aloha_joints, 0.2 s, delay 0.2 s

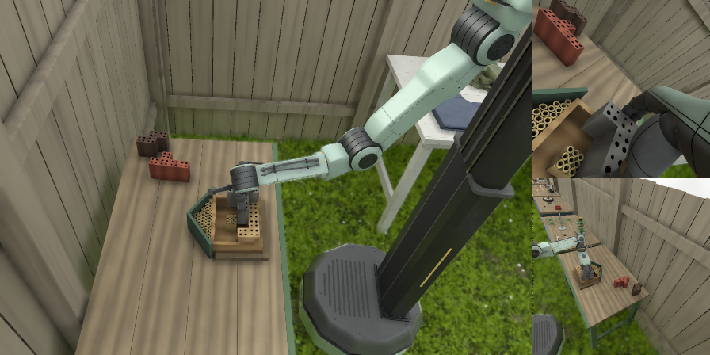R joints -22 30 59 -35 -105 98, 614 95 131, -14 -2 -99, 12 -99 0, 101, tips 19 -3 149, 31 117 150, 8 117 150, -14 52 68. Torso joints 822. Base. Camera 583 955 1174, -3 -68 -73, -99 -7 10
[-0.391, 0.520, 1.038, -0.608, -1.834, 1.709, 0.88, 0.019, -0.003, 0.149, 0.031, 0.117, 0.150, 0.008, 0.117, 0.150, -0.014, 0.052, 0.068, 0.822, 0.000, 0.000, 0.000]

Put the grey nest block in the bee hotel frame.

[-0.391, 0.543, 0.894, -0.594, -1.733, 1.780, 0.75, 0.021, 0.032, 0.149, 0.030, 0.099, 0.152, 0.007, 0.097, 0.149, -0.014, 0.052, 0.068, 0.822, 0.000, 0.000, 0.000]
